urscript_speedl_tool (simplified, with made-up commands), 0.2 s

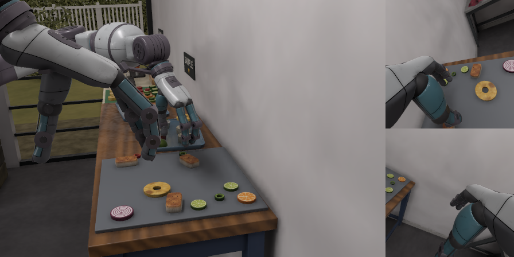R -139 184 466, 1 100 0, 100 -1 9, 119, tips 21 -14 152, 30 130 154, 6 130 155. L -59 350 964, -1 100 1, -69 -1 73, 82, tips 22 -7 153, 34 -110 155, 9 -109 154. Camera 496, -1 33 94, 100 3 0

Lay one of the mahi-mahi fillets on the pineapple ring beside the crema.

right: speedl(in_tool([0.000, 0.000, 0.000, 0.00, 0.00, 0.00]), a=5)
right: rq_move(0)
right: set_thumb([0.000, 0.000, 0.000])
right: set_index([0.000, 0.000, 0.000])
right: set_middle([0.000, 0.000, 0.000])
left: speedl(in_tool([0.115, -0.122, 0.001, 0.00, -0.01, 0.72]), a=5)
left: rq_move(79)
left: set_thumb([0.000, 0.000, 0.000])
left: set_index([0.000, 0.000, 0.000])
left: set_middle([0.000, 0.000, 0.000])
